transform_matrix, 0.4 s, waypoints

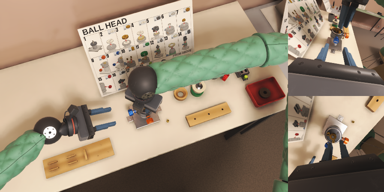R 571 26 134, 0 0 -100, -68 -73 0, 23. L 577 149 107, 9 -93 -34, -100 -9 0, 45. Camera 295 99 950, 36 -10 -93, -26 -97 0
right matrix: 0.733 -0.681 -0.001 0.571 -0.681 -0.733 0.004 0.026 -0.003 -0.003 -1.000 0.134; gripper: 0.023
left matrix: 0.035 -0.996 0.086 0.577 -0.343 -0.093 -0.935 0.149 0.939 0.003 -0.345 0.107; gripper: 0.045

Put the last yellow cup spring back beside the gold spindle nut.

right matrix: 0.997 0.083 -0.003 0.555 0.083 -0.997 0.004 -0.016 -0.002 -0.004 -1.000 0.123
left matrix: 0.035 -0.996 0.086 0.578 -0.345 -0.093 -0.934 0.149 0.938 0.003 -0.346 0.107
